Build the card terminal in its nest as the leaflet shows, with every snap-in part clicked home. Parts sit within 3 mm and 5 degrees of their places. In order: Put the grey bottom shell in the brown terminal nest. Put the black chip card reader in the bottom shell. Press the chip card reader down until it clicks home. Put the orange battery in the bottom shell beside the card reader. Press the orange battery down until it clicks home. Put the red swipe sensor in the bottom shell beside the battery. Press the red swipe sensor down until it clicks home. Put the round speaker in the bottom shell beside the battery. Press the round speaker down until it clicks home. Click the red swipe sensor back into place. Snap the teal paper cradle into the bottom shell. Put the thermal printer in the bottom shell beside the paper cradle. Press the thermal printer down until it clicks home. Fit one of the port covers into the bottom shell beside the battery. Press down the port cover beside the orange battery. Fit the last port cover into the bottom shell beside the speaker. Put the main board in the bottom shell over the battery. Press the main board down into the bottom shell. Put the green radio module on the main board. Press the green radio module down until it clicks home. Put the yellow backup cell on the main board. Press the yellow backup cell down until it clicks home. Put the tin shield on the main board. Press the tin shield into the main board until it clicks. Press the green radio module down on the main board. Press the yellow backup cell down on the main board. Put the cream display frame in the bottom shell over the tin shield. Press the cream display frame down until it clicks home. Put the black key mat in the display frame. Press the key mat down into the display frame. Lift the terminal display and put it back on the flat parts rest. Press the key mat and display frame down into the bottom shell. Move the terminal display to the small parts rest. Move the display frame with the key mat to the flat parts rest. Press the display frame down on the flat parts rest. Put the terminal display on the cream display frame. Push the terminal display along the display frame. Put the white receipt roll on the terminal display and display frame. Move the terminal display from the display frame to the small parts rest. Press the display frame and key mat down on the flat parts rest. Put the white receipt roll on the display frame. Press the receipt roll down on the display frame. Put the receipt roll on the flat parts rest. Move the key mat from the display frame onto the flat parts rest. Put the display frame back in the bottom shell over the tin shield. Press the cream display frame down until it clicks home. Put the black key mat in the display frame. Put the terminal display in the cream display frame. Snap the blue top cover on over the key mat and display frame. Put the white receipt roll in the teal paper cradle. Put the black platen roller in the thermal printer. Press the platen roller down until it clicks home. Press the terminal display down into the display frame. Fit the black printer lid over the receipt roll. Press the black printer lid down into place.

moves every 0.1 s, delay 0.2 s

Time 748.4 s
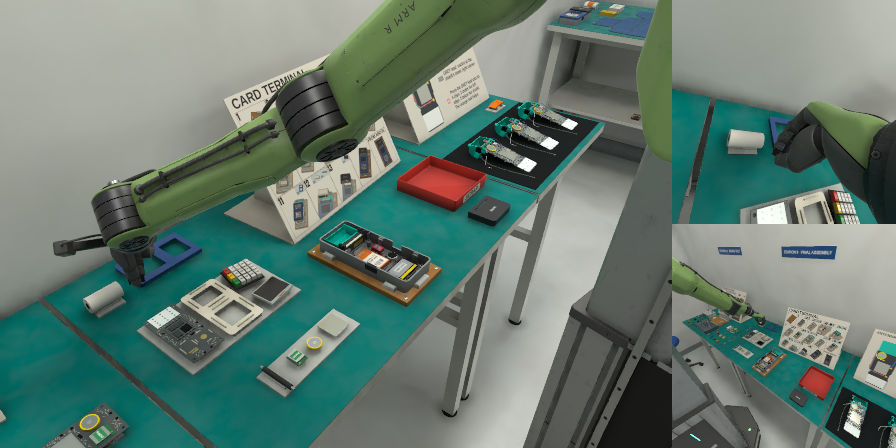C535 R416640414494600506461492592003t515537624i524555626m507555625r490543556e497561396

R496493510504483503500
R497493508504483502500
R497493505503483502500
R498492503503483501500
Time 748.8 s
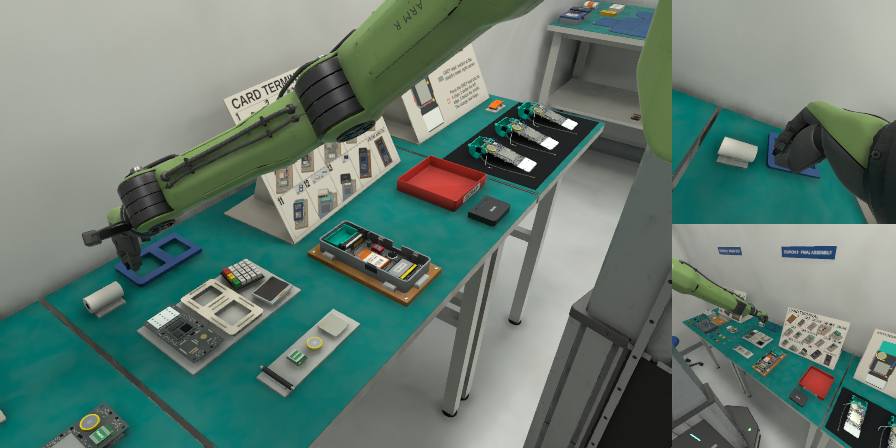C535 R414637420488599510440485579003t515537624i524555626m507555625r490543556e502559406

R499492500504483501500
R500493498504483500500
R501494496503483500500
R502494495503483500500
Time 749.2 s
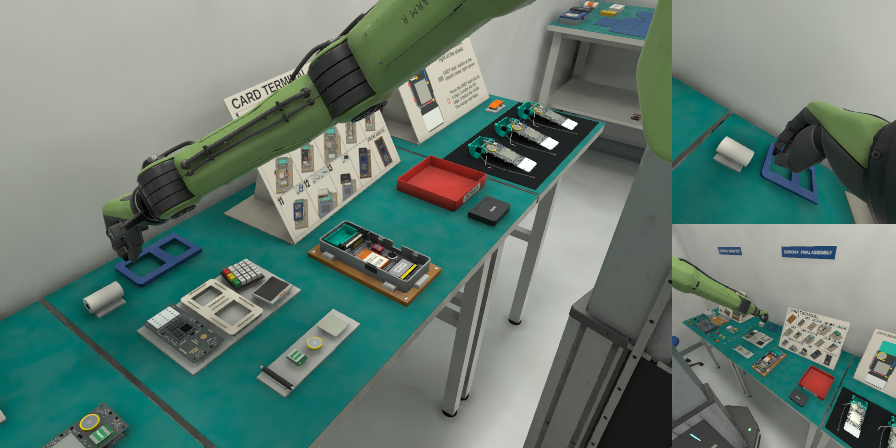C535 R414634421483598511424480561003t515537624i524555626m507555625r490543556e506556413

R504495493503482500500
R506496492503482499500
R508497490502483499500
R508497489502483499500
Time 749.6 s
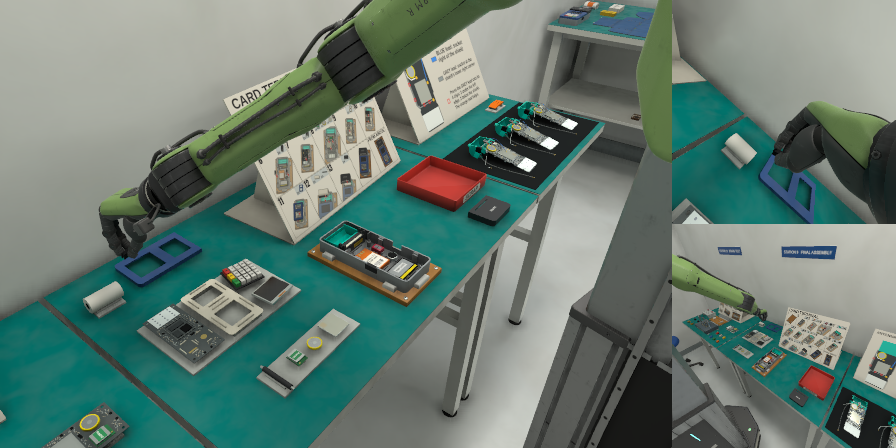C535 R415632419480597512411477539003t515537624i524555626m507555625r490543556e509551420

R510498488502483499500
R512498487502482498500
R513498486502482498500
R515499484501483498500
